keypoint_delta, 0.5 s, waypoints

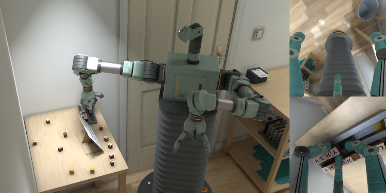R -310 1322 1797, 1 100 2, -68 3 -74, 32, tips 0 -25 146, 23 13 147, -16 12 145. L 243 1003 1119, 0 100 0, -93 0 -38, 142, tips 0 82 147, 71 -41 147, -71 -41 147. Base. Camera 1361, 2 56 83, 100 -4 0

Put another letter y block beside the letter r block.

R490475495497500508503500492t500500500i500500500m494500501 L500500500 B500500500
